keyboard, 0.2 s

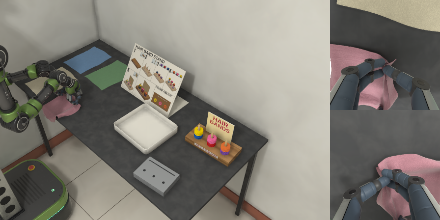R -539 1392 1543, -1 100 0, -75 -1 -67, 0, tips 0 1 138, 12 2 143, -12 7 144. L -648 1392 1629, 0 100 0, 64 0 76, 0, tips 0 5 140, 12 -8 144, -12 -8 144. Base. Camera 2214, 0 69 73, 100 0 0

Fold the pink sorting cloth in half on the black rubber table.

R> a11 r19 s10 L> a8 r19 s8
